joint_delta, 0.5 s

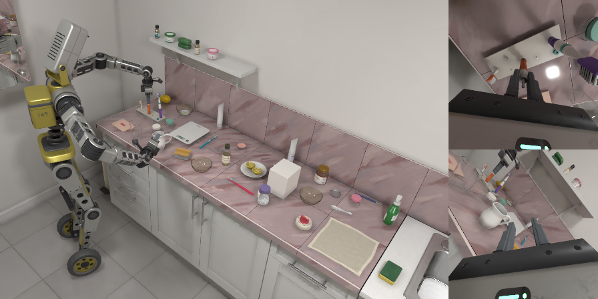R joints 38 87 -74 101 31 46 154, 442 -309 171, 64 76 1, 32 -28 90, 34. L joints 95 25 -109 58 -77 78 17, 580 201 115, 0 0 -100, -25 -97 0, 16. Torso joints 468. Base. Camera -152 -1943 1325, 44 69 -57, 87 -49 8

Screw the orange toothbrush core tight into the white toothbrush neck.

L495499499498498494500484 B500500500
